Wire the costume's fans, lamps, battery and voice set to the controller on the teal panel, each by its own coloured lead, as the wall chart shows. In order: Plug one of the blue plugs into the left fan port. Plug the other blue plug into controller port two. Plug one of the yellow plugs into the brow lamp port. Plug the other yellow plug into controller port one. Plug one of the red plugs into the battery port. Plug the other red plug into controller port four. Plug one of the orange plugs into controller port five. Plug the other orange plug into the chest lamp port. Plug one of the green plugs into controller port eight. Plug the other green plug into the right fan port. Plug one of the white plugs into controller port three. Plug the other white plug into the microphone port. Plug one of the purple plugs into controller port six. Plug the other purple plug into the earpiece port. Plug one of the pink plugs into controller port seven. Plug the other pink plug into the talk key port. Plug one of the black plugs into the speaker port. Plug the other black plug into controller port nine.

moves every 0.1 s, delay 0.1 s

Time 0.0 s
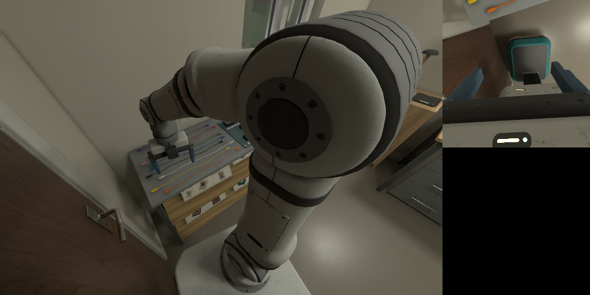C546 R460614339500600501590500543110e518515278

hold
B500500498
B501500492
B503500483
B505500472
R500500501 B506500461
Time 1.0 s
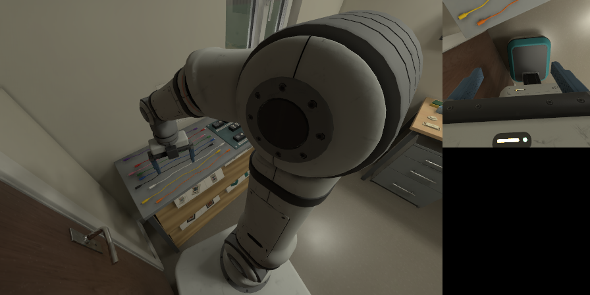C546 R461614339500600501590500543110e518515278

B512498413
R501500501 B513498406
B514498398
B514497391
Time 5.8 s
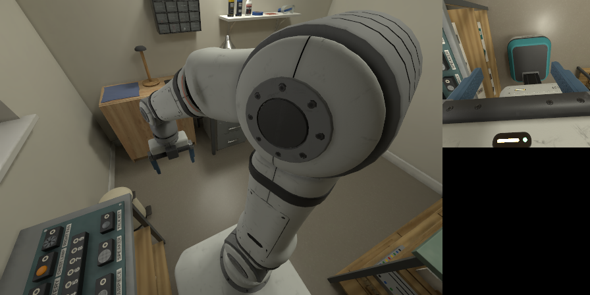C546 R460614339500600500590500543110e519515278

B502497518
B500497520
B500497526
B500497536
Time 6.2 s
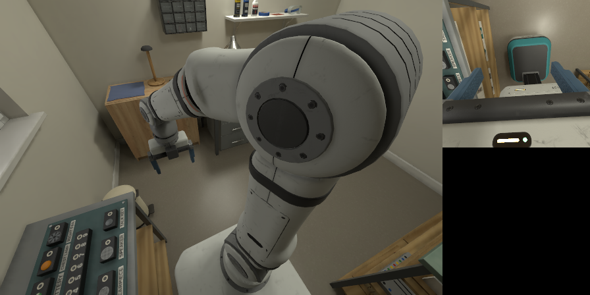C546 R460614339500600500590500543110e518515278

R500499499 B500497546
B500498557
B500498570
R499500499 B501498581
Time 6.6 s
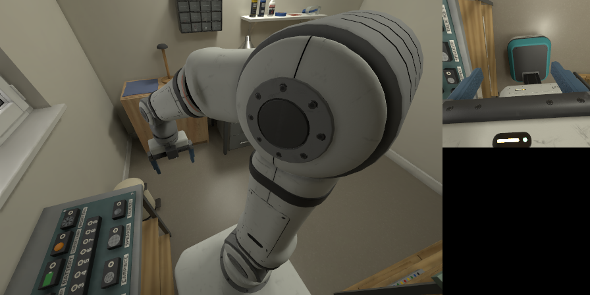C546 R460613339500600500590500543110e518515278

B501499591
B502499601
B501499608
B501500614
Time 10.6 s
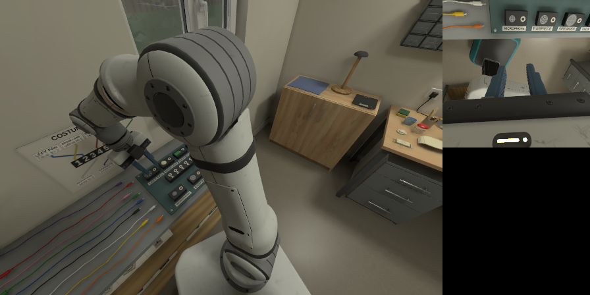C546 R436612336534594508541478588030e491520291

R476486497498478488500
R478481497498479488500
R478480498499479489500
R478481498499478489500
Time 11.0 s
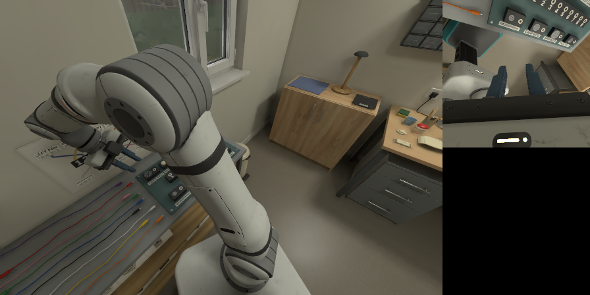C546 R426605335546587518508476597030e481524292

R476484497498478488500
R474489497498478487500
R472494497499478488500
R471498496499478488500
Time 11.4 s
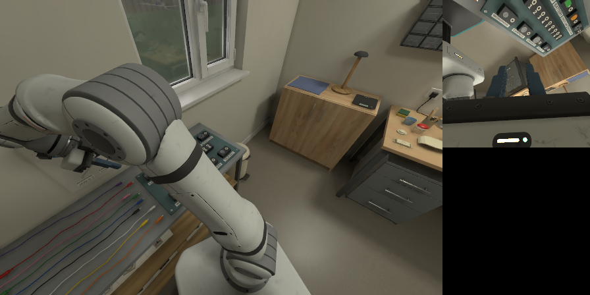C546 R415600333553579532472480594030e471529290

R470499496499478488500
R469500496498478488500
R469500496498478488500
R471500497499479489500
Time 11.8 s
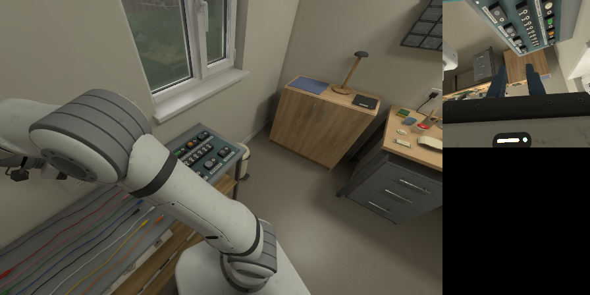C546 R402600331553570548441490580030e459536287

R474500497499481490500
R482500498499485492500
R489500499500490495500
hold
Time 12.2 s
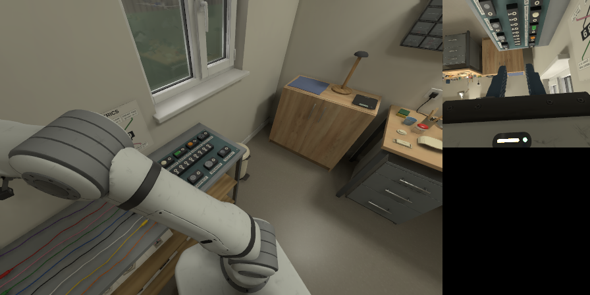C546 R394600331549564559424499565030e454540285

R499500500500499500500
hold
hold
hold
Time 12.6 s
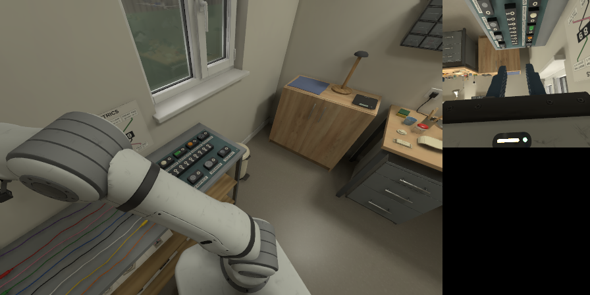C546 R393600331549564559423499564030e454540285

R500502500
R500506500e500506500
R500510500e500511500
R500514500e500516500
R500517500e500518500
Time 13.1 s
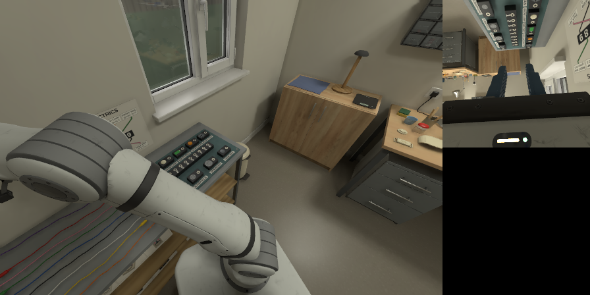C546 R393600331549564559423499564030e454541285

R500521500e500521500
R500525499e499522500
R500526499e499522500
R500524500e499521500
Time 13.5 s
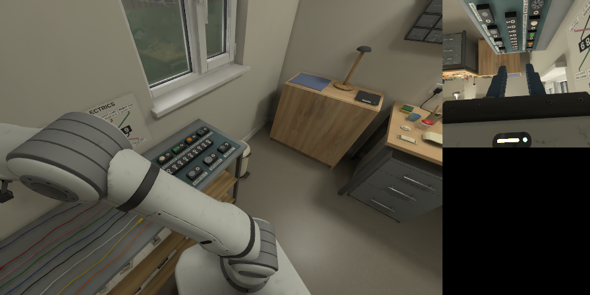C546 R393601330549564559423499564030e454541284

R500521500e500521500
R501520500e500521500
R500521500e500521500
R500520500e500521500
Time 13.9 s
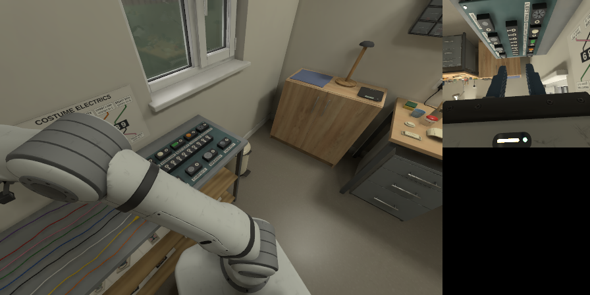C546 R394602330549564559423499564030e454541284

R500521500e500521500
R500520500e500521500
R500519500e500521500
R500521500e500521500
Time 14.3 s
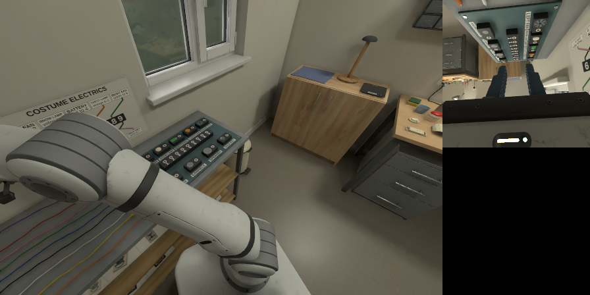C546 R393602330549564559423499564030e454541284

R501521500e500521500
R500522500e500521500
R500521500e500521500
R500520500e500521500
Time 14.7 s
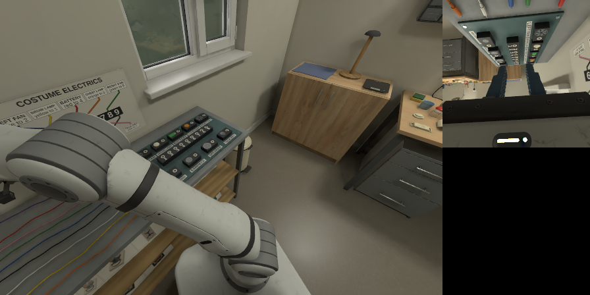C546 R393602330549564559423499564030e454541285

R500520500e500521500
R500520500e500521500
R500521500e500521500
R500520500e500521500
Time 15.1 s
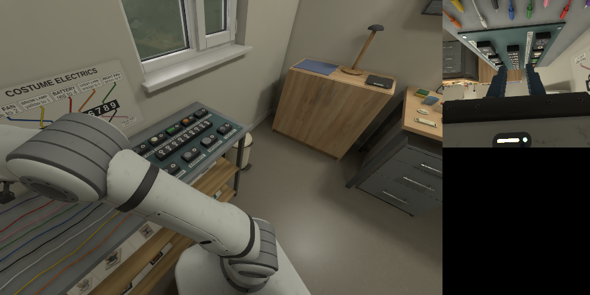C546 R393602330549564559423499564030e454541285

R500520500e500521500
R500521500e500521500
R501521500e500521500
R501521500e500521500
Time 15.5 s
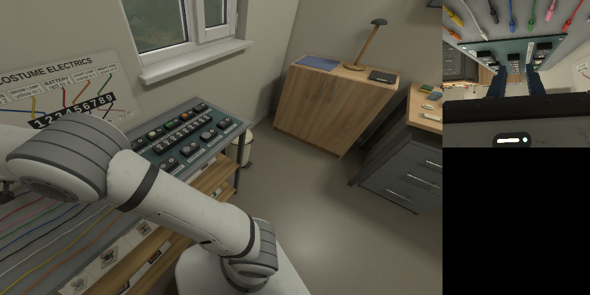C546 R393602330549564559423499564030e454541284

R500520500e500521500
R500520500e500521500
R500521500e500521500
R500521500e500521500
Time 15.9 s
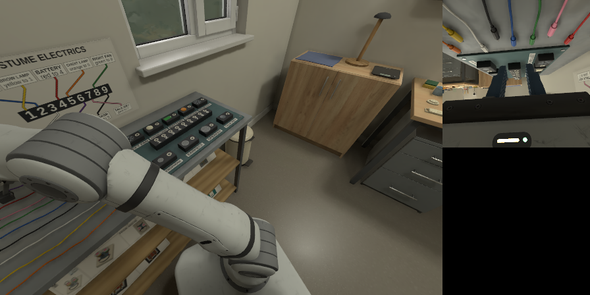C546 R394601330549564559423499564030e454541285

R500518500e500521500
R500514500e501520500
R500510500e501514500
R500506500e500507500
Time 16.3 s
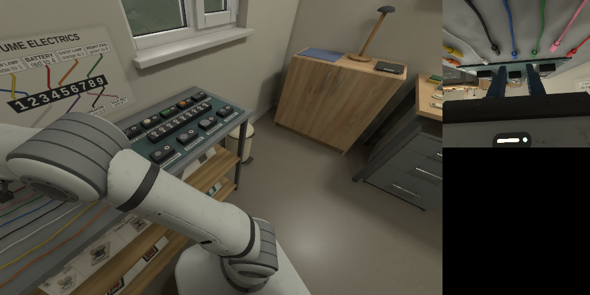C546 R393600331549564559423499564030e454540284

hold
hold
R507504507
R514508514500501500500
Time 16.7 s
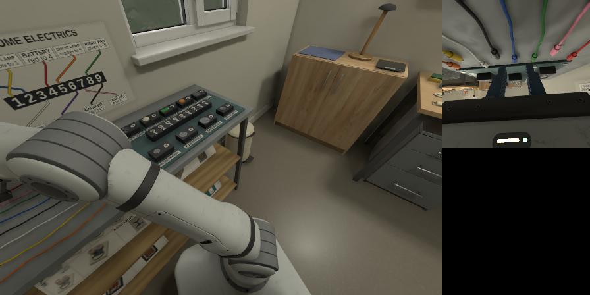C546 R394600331549564559423499564030e455539285

R519511520500502500500
R519514521
R514515516
R507514507
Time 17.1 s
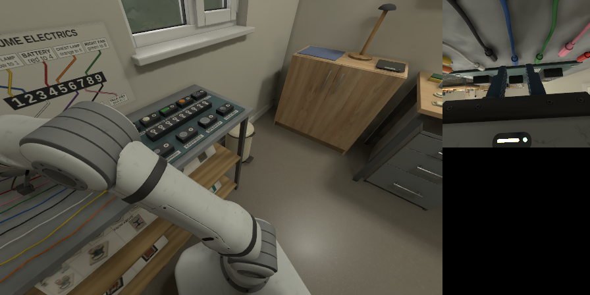C546 R401605339550564558425499566030e458537288

R502511502
R501507500500501500500
R500504500
hold
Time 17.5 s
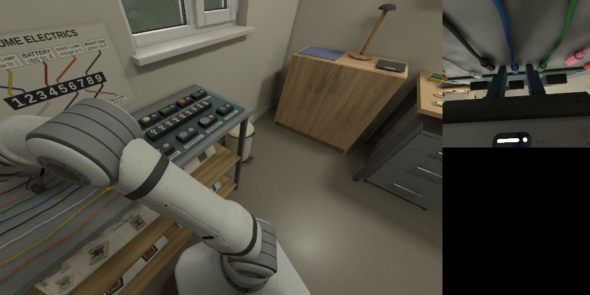C546 R402608340550564558425499566030e457538289

hold
R500504500499500500470
hold
hold
hold
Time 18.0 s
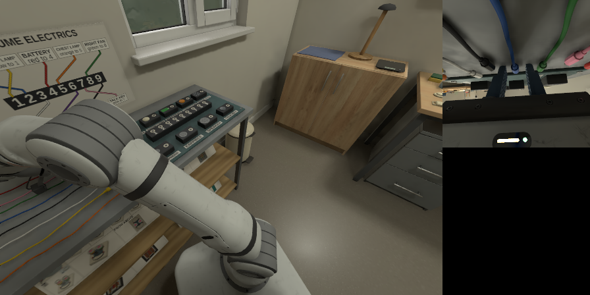C546 R402608340551564558425500566024e457538289

hold
hold
hold
hold
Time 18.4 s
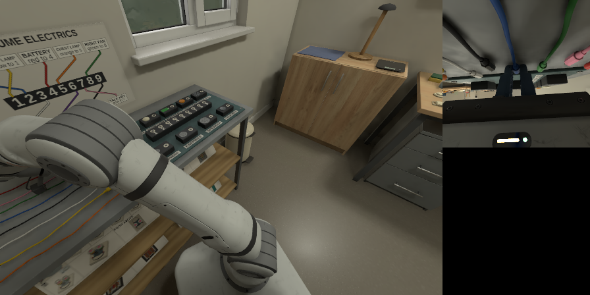C546 R402608340551564558425500566011e457538289

R500502501
R500497501500500501500
R501489501499502504500
R501479501499505507500
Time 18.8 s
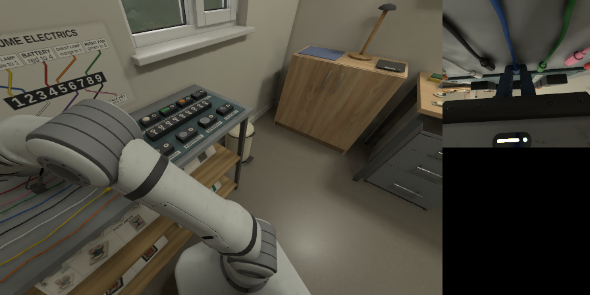C546 R402607340550564558425499566011e459537289

R501476503498508512500
R502478505497510516500
R503479508497512519500
R502481510497512520500
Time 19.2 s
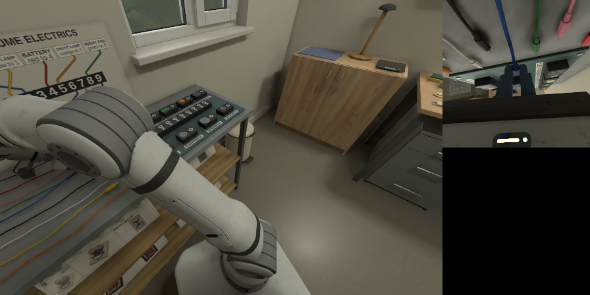C546 R403598342543575549435488575011e466532291

R503484513497513519500
R504487516497513519500
R504490517497513520500
R504491518497512520500
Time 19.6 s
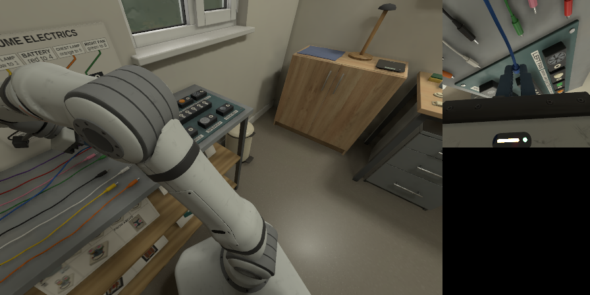C546 R404592347528588539456476587011e475527293

R504492519497512520500
R503495520497513520500
R504497520497513520500
R504499521497512520500
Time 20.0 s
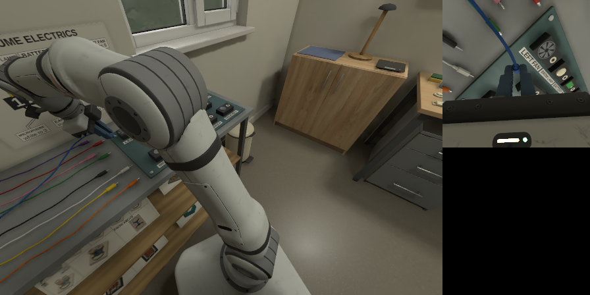C546 R406589356507595531481471594011e485523295

R504500521497512520500
R504500521497513520500
R504500520497513520500
R504501520497512520500
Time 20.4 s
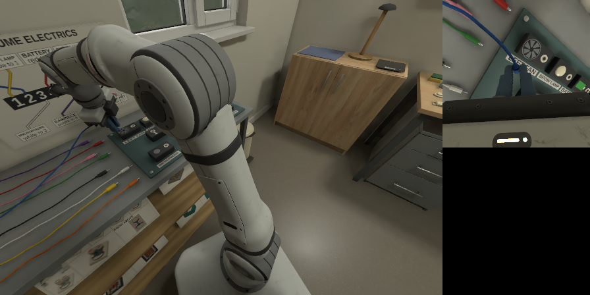C546 R407589365485595527507473596011e493520296

R503501521497512520500
R503501521497513520500
R503500521497513519500
R503500521497513519500
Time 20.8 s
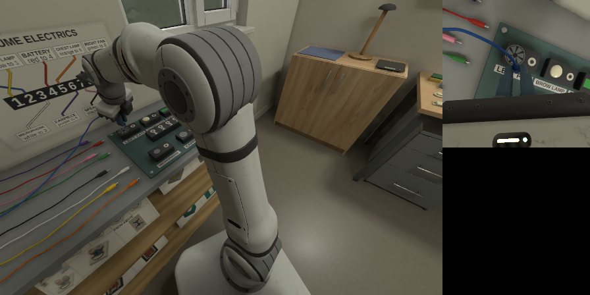C546 R409590373463589528531484594011e499519296

R502504519497511518500
R502510515498510516500
R502513510499507512500
R502512506499504506500
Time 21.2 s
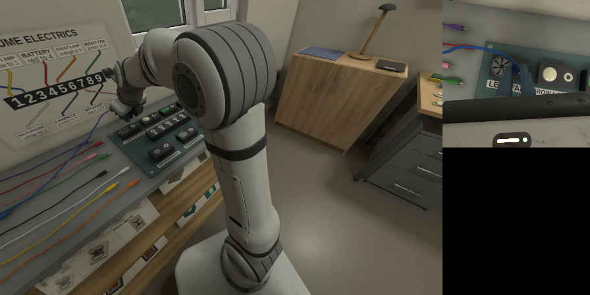C546 R410592381447579532548497588011e501519297

R501508502499502502500
R500504500
hold
hold
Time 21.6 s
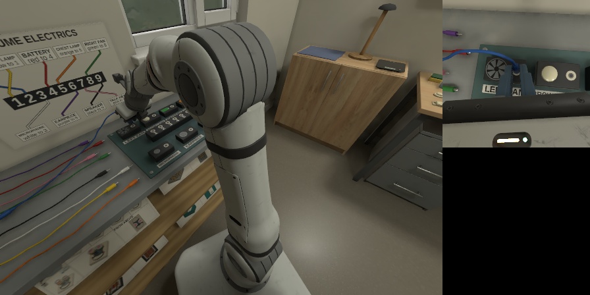C546 R410595382445577532551500586011e501519298

hold
R499501500501500500500
R499503501
R499504501
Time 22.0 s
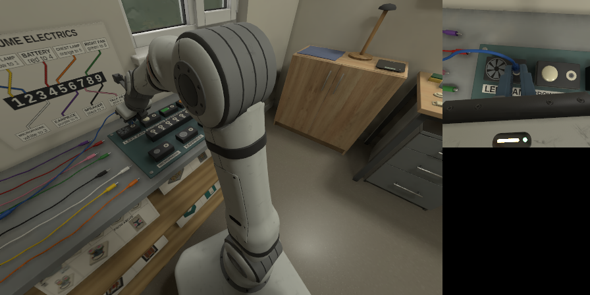C546 R410596382445577533550499586011e501519298

R500505500
R500505499
R500505500
R500505500
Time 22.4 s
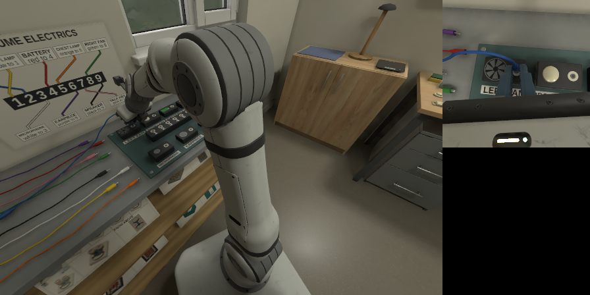C546 R409597382444576534550499586011e500519298

hold
hold
R500508500499500498500
R500512500498500497500
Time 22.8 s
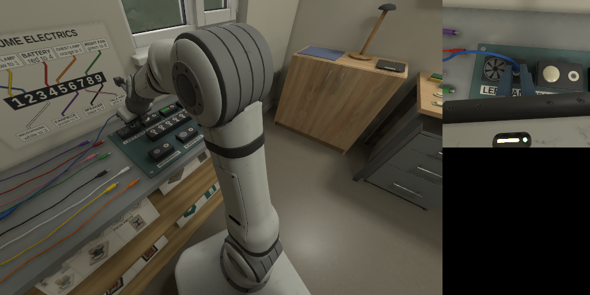C546 R409598382444576534550499586011e500519299

R500512500497500496500
R500510500497500496500
R500503500499500498500
R500500500500500500500
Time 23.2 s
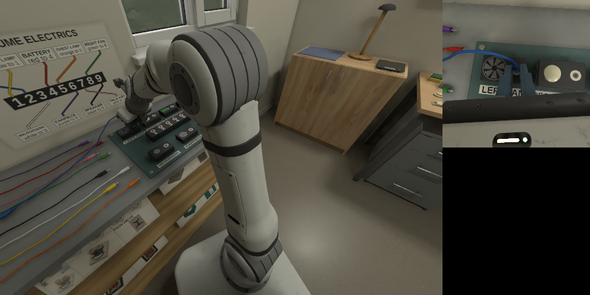C546 R409599382447578532551499586011e499520299

R500499500501500501500
hold
hold
hold
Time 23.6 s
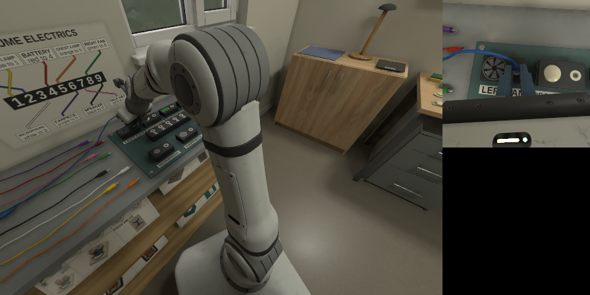C546 R409599382446578533551499586011e499519299

hold
hold
R500498500
hold
hold
R500498500500500500519
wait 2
